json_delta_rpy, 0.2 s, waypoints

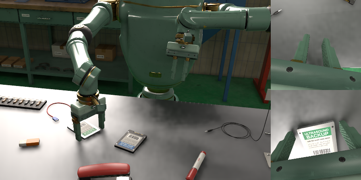R 666 -142 13, -1 0 -100, 86 -52 -1, 88. L 466 127 158, 45 -4 -89, -9 -100 0, 26. Camera 1429 174 595, -87 -18 -46, -22 98 2

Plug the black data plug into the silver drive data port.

{"right": {"position": {"x": 0.4, "y": -0.5, "z": -1.0}, "rotation": {"roll": 0.0, "pitch": 0.1, "yaw": 0.0}, "grip": 0.82}, "left": {"position": {"x": 0.5, "y": 0.2, "z": 0.4}}}
